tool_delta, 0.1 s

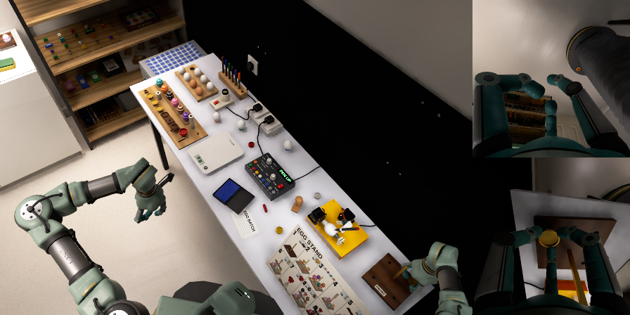R 630 1316 398, 0 100 -1, -99 0 -16, 31, tips 0 -25 146, 17 10 147, -22 13 146. L -272 1094 560, 0 100 0, 98 0 -19, 10, tips 0 0 147, 16 -10 109, -16 -10 108. Base. Camera 1362, 0 81 58, 100 0 0

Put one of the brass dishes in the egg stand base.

R498500507500501500485t501506498i494497498m507495497 L500500500500500500501t500500500i500500500m500500500 B500500500
